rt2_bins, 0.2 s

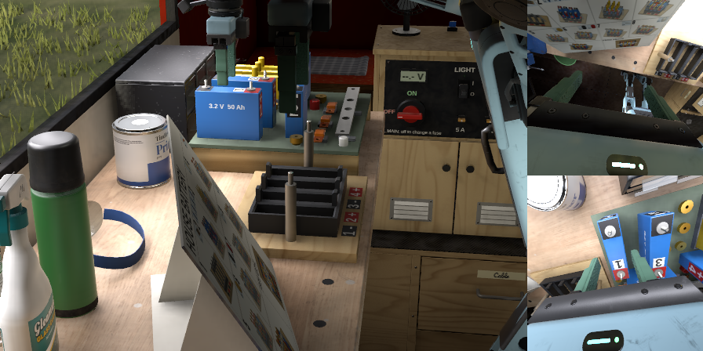R 591 -237 191, 0 1 -100, -2 -100 -1, 56. L 375 339 345, 0 0 -100, 0 -100 0, 110. Base. Camera 228 1389 669, 16 -91 -39, -99 -17 -2

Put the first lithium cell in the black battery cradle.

0 126 127 113 128 128 126 126 128 128 128 128 128 128 0 128 128 128
